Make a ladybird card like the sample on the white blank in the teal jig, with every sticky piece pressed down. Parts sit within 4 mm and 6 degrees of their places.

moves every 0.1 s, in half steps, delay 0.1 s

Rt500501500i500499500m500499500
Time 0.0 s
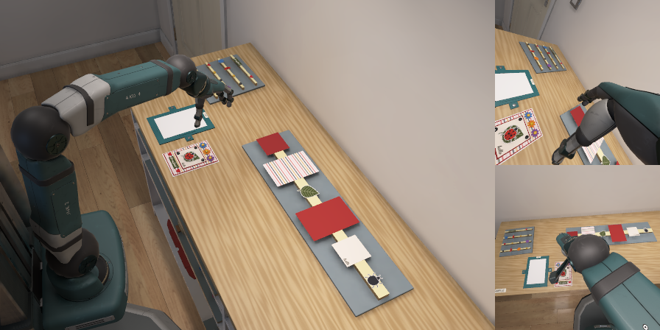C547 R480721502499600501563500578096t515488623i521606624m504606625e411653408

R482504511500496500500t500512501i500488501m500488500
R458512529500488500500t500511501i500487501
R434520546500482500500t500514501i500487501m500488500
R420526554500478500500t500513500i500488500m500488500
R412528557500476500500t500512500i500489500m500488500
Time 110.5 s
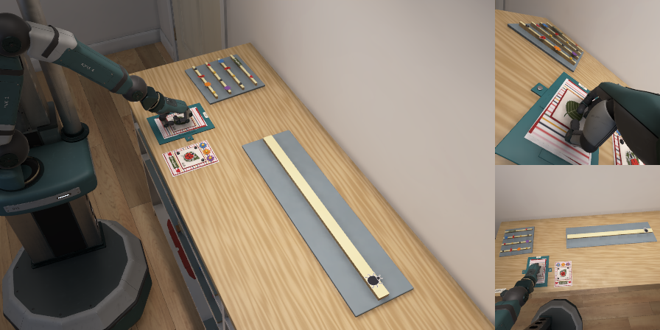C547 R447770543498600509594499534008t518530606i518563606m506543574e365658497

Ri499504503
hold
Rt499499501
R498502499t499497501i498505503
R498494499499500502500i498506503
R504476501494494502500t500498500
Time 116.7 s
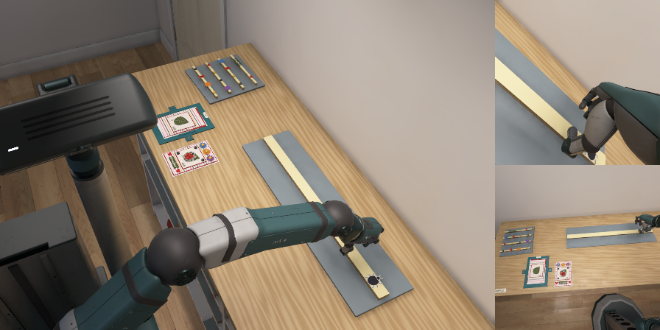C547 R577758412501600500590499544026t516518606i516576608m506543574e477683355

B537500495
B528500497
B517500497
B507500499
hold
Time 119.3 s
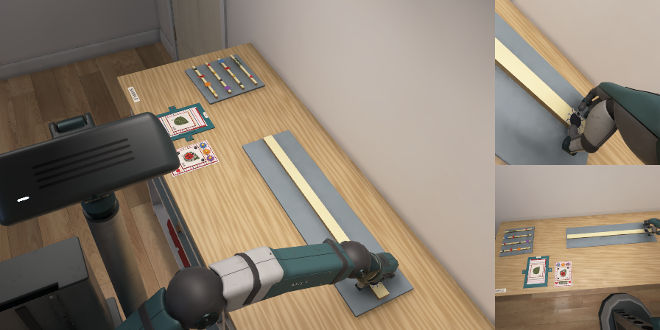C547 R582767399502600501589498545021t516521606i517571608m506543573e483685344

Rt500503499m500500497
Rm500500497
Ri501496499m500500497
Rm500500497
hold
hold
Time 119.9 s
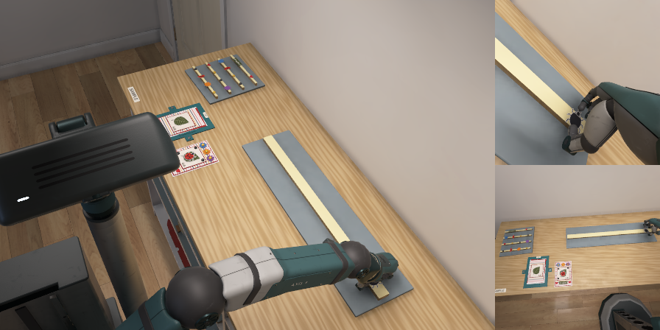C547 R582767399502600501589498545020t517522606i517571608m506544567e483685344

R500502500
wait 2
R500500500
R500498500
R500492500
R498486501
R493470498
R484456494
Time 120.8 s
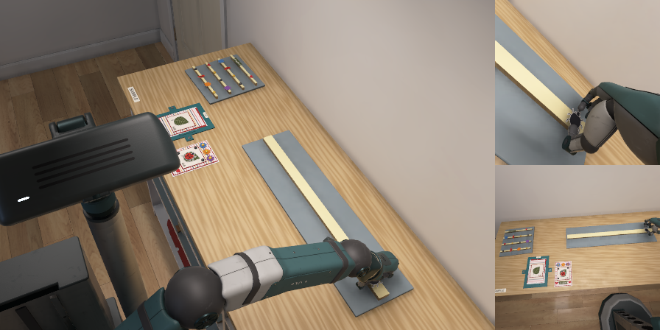C547 R582764398502600501589498545020t517522606i517571608m506544567e482683344

R461464486498498501500
R434480480
R415492473500498500500
R406496469500498500500
R402498470
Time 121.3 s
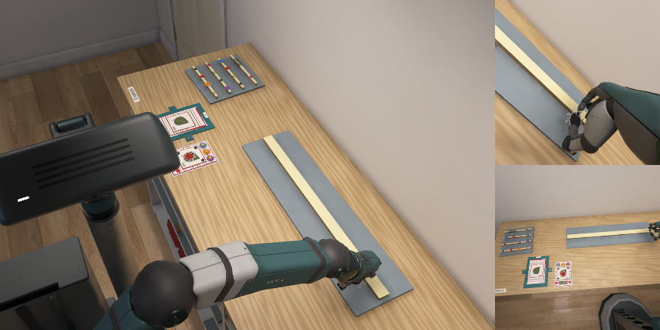C547 R564759393502600501589497546020t517522606i517571608m506544567e468669338

R404498470499496502500
R406498471
R411500474498496501500
R425500478
R441500482499498502500
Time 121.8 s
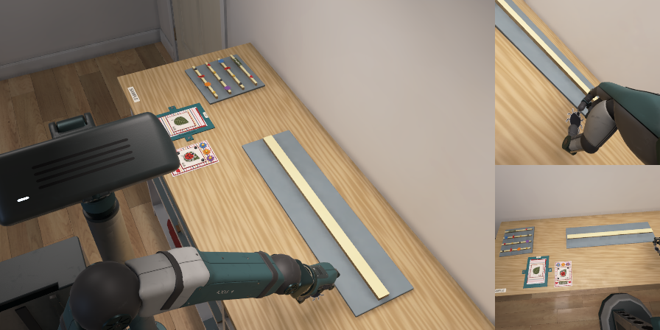C547 R541758385502600501587497549020t517522606i517571608m506544567e451659330

R466500489
hold
R498500501500500500500
R501500502
hold
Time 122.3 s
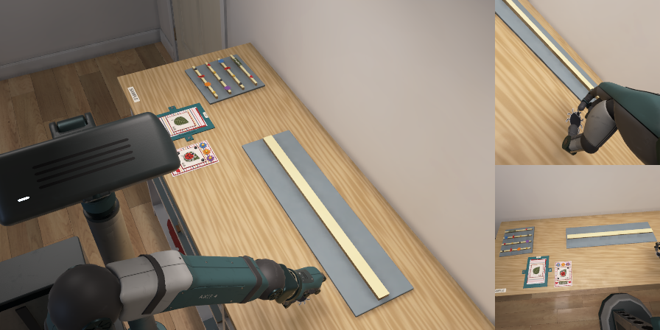C547 R536758384502600501587498550020t517522606i517571608m506544567e448657329

hold
hold
B497500499
B489500498
B477500496
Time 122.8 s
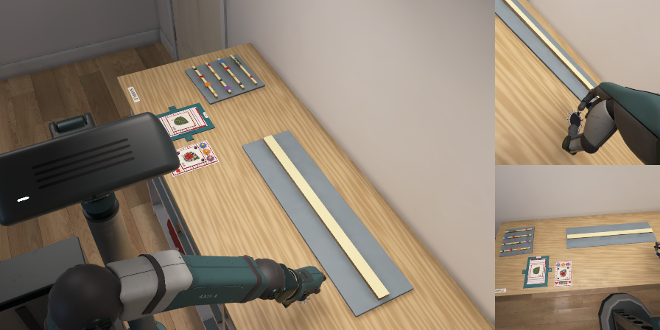C547 R536759385501600501587498550020t517522606i517571608m506544567e448658330

B465500494
B454500493
B446500491
B440501489
B436501488
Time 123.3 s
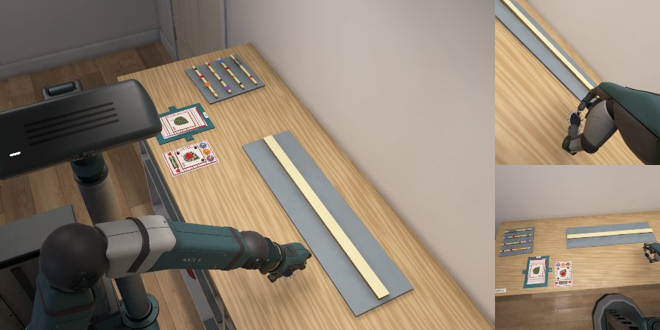C547 R527759404502600501588498547020t517522606i517571608m506544567e438658352

B434501490
B435500491
B438500491
B443500490
B451501490
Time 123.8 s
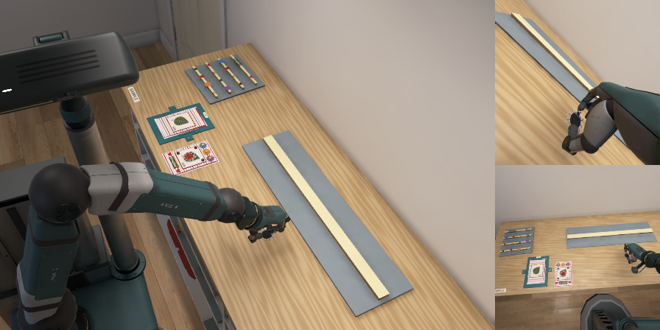C547 R516759431502600501590498544020t517522606i517571608m506544567e425658382

B461500492
B473500496
B485500498
B493500500
B490500507
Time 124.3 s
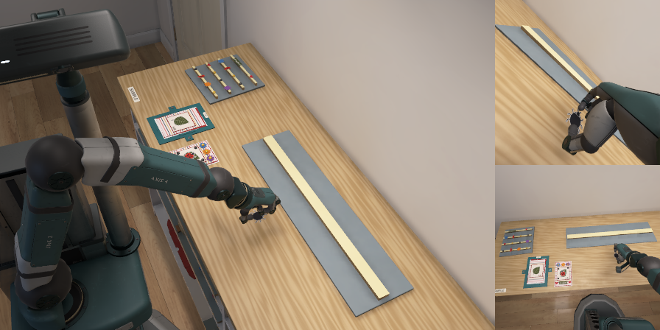C547 R512759441502600501591498542020t517522606i517571608m506544567e420658394

B479500516
B466499525
B455499533
B447498537
R499500502 B441498542
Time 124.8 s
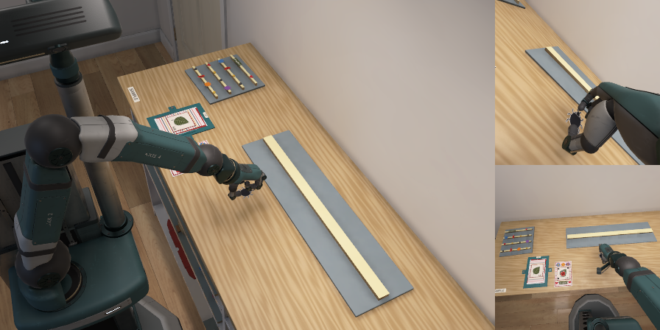C547 R500759470501600501586498551020t517522606i517571608m506544567e413658414

B436497545
R498498501 B434497546
B434497545
B438498543
B443498539
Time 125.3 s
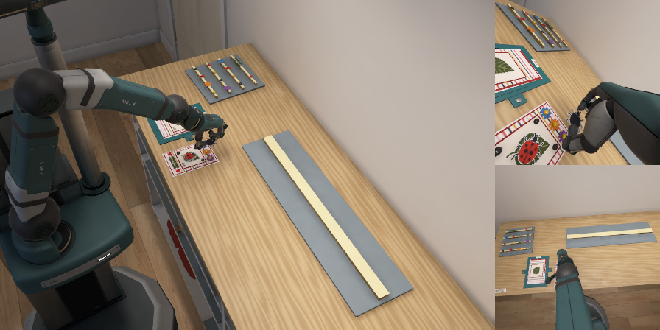C547 R471758519501600501576498564020t517522606i517571608m506544567e395658449

B450498536
B460499529
R501500498 B470499520
B482499512
R501500498
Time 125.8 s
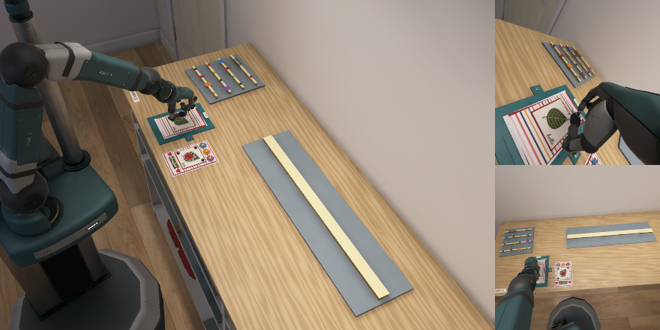C547 R451758545501600501570498572020t517522606i517571608m506544567e382658468

hold
hold
hold
hold
hold
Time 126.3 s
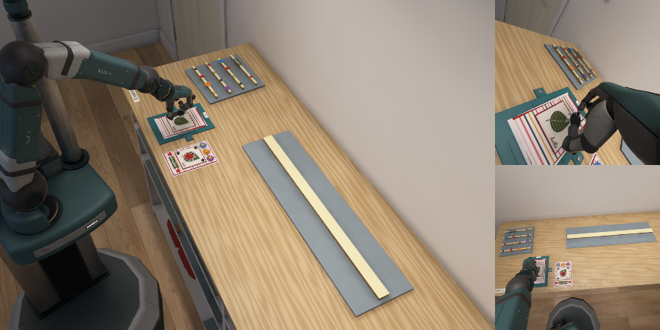C547 R452758544501600501570498571020t517522606i517571608m506544567e382658468

hold
R495520506500498500500 B500500500
R491538511500496500500
R491542513
R492534509
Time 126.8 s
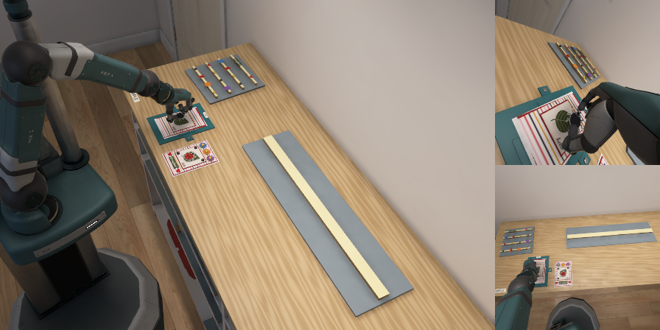C547 R450765546501600501569498573020t517522606i517571608m506544567e384659471

R495526504
R496522501
R498514501
Rt500501500i500497499
Ri500499500
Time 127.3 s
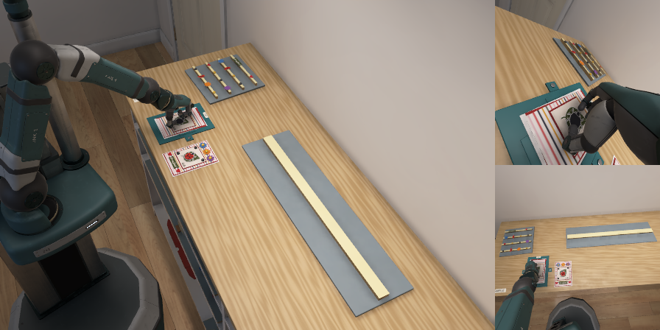C547 R450769547501600501568498573020t517522607i517571608m506544567e386660473

Rt500499500i500501500
Rt500497500i500503500
hold
Ri500503500
Rt500500499i500501500m500500503
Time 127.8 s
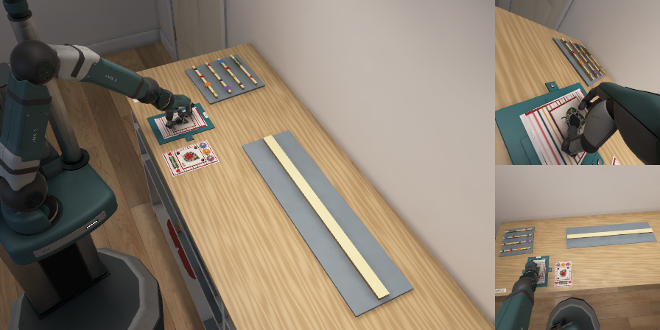C547 R450769547501600501568498573024t517519607i517574608m506544567e386660473

Rt500501500m500500505
Rm500500506
R500496500
R500494500m500500503
R500494500
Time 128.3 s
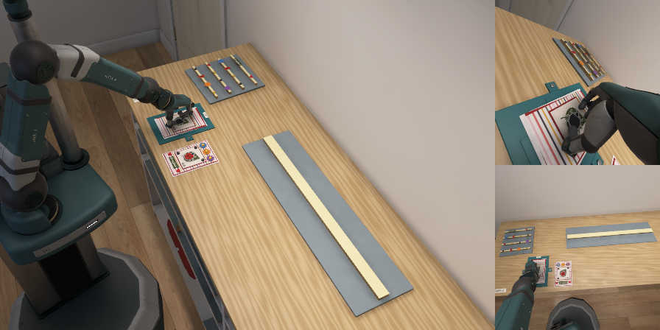C547 R450769547501600501568498573024t517520607i517574608m506543573e386660473

hold
hold
hold
R500498500498498501500i500498499
R498496499496498501500t500502499i500497499m500500498
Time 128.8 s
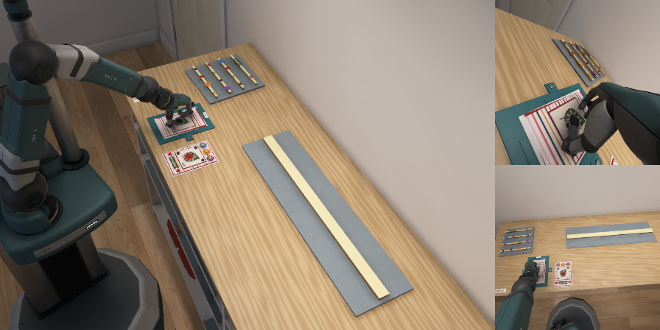C547 R450768547501600501568499573023t517520607i517574608m506543574e386660473

R497498497t500504500i500495500m500500501
R496500495t500505500i500495501m500500501
R496500495i500495500
R494498495i501495500
R494500495t501502500i501495500
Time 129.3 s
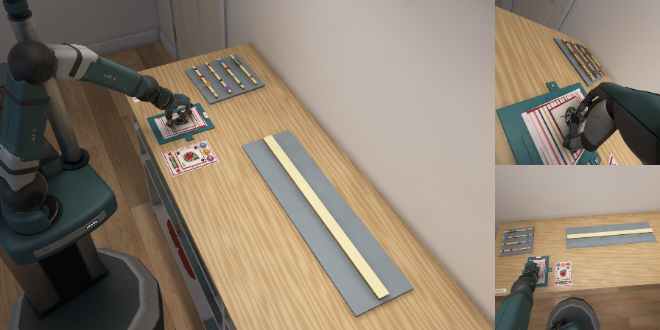C547 R449768546501600500568500574015t517525607i517567608m506543574e385659472

R494500495t501508500i501495500
R496500495t501506500i500499500
R496500495t500501499i500497499m500500498
R497500497t500501500i500498500m500501500
Rt500501500
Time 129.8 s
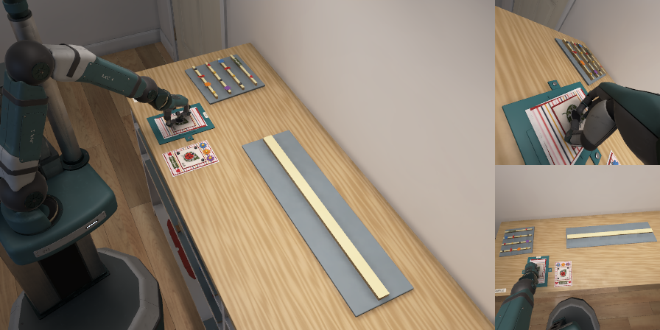C547 R448768545501600500568500573007t517530606i518562607m506543573e384659471

Rt500503500m500500501
Rt500500499i500498499
Rt500501499i500496499m500500497
Ri500499500m500500499
Rt500502499i500498499m500500498
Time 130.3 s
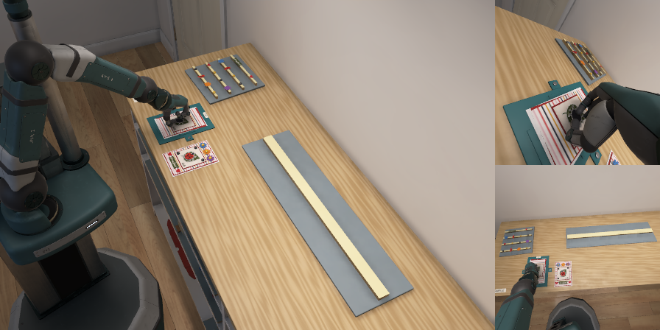C547 R448768545501600500568500574004t517532606i518559607m506544572e384659471

Rt500501501i500502501m500500502
hold
hold
hold
R500500500
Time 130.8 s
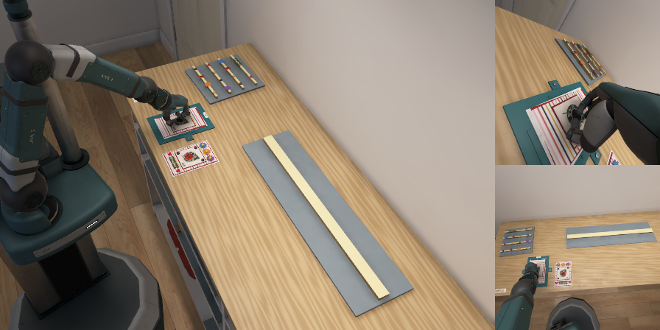C547 R448768545501600500568500574004t517533607i518561608m506544574e384659471

R501500502501502502500
R501506502
R500514500
R499514498
R499510498
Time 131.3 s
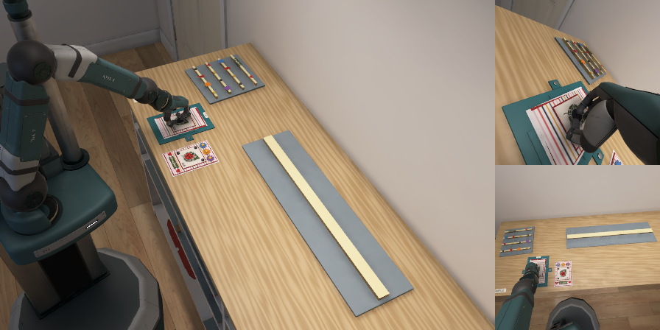C547 R448769545500600500569500573004t517533607i518560607m506544574e385660472

R499510498
Rt500498500i499503501
R497510497t501497500
R496510495t500497500i498504501
Ri498504502
Rt499500500i499503503
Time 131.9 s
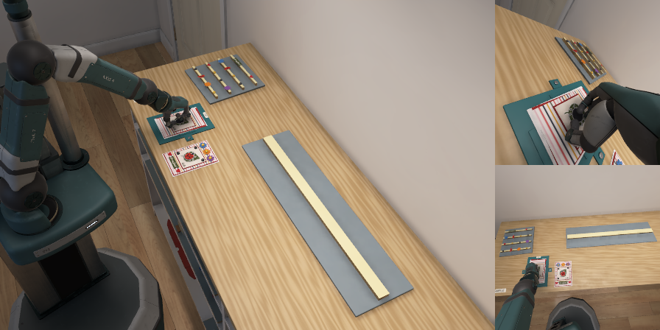C547 R448770545500600501569499573007t518530606i518562606m506544574e385659472

Rt500501500
Ri499503504
R499506498t500498500i498505504
R499500498
R502488499i498506504
R510466505498500501500
R523450516t500496500i499505500
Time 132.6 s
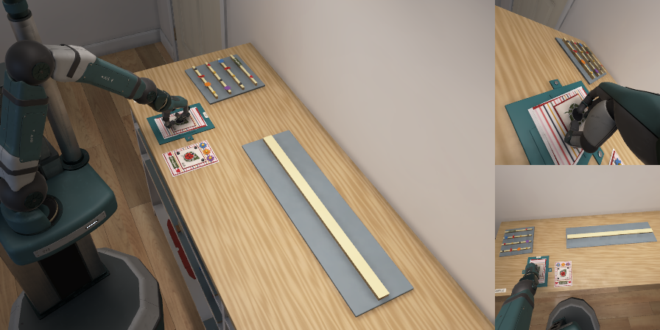C547 R448768545500600500568500573011t517529606i517567610m506544574e384659471

R547458534i500501498
R569478553498502501500
R582492560500504500500
R582496561i500499499
R580496560502502499500
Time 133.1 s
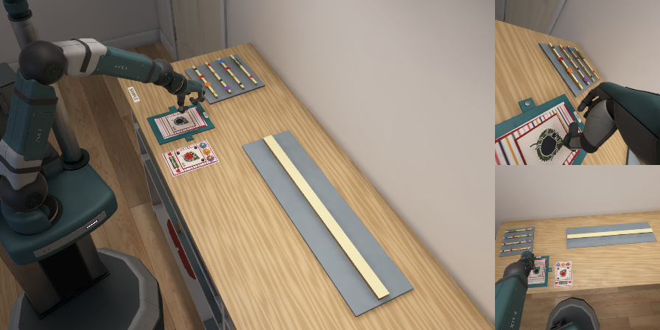C547 R463760556499600499570501572016t517525606i517569608m506544574e394666480

R580496560500502500500
R582494560502502499500
R582494560501502498500
R577496559501502498500
R572496556502502499500
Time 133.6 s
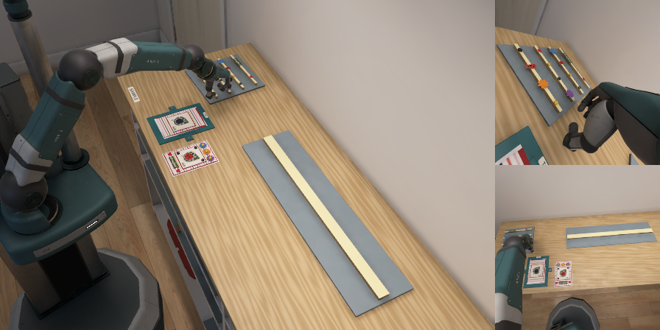C547 R485759573499600499571502570016t517525606i517569608m506544574e408682492

R564496548
R550496537
R529496521
R510498507
hold
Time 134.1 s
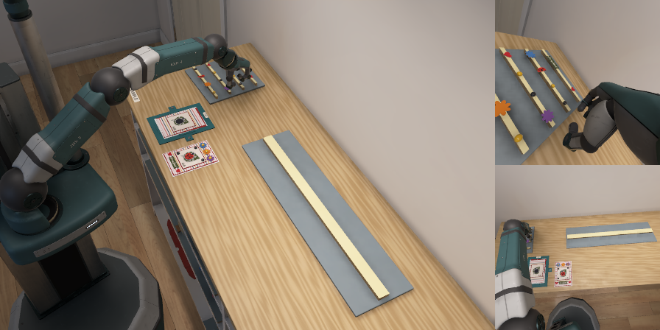C547 R498758582499600499572502570016t517525606i517569608m506544574e416697499

R500498500502500499500
B499500499
B495500492
B488500477
R499500498500500500500 B480501460
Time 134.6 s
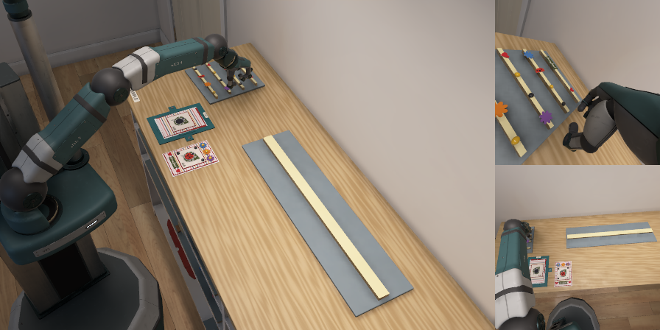C547 R499758581500600499573501568016t517525606i517569608m506544574e416697499

B472501446
R501500498 B466502436
B463502430
R501500498 B462503428
B463502431
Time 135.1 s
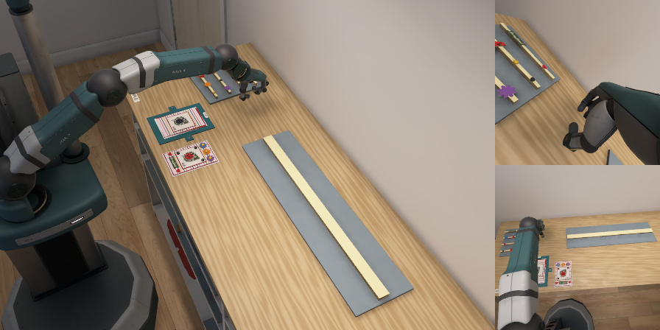C547 R513758560499600499586501551016t517525606i517569608m506544574e413697497

B466502438
B472502449
R499500498 B480501461
B488501478
R499500502 B493501495
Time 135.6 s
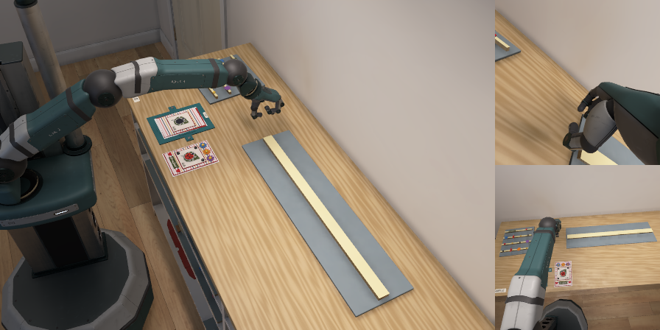C547 R520758539499600499594501533016t517525606i517569608m506544574e411697497

R499500502 B487500513
B473500532
R498500507 B458499547
R498498507 B449498556
B446497559
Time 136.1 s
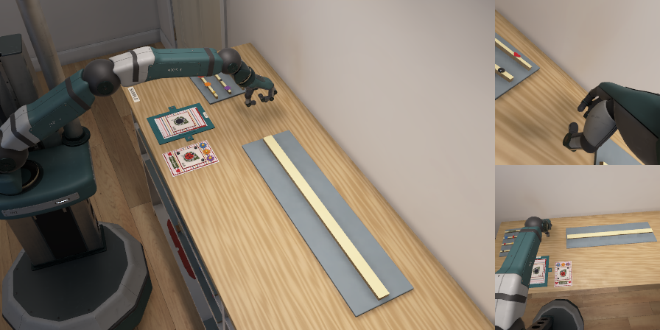C547 R510758569499600500591501542016t517525606i517569608m506544574e404697521

B450498553
B461499541
B477499526
R503500495
R503500495
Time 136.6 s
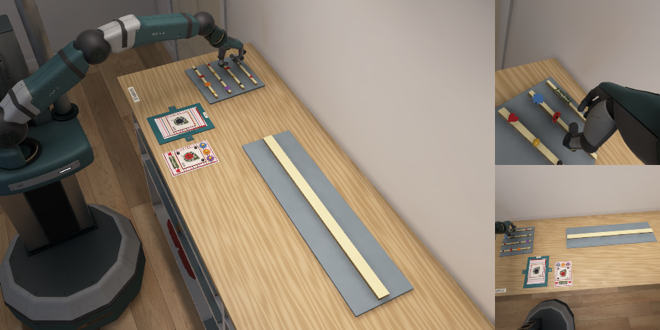C547 R489758614500600499583501555016t517525606i517569608m506544574e394697546

hold
hold
hold
hold
R492514507 B500500500
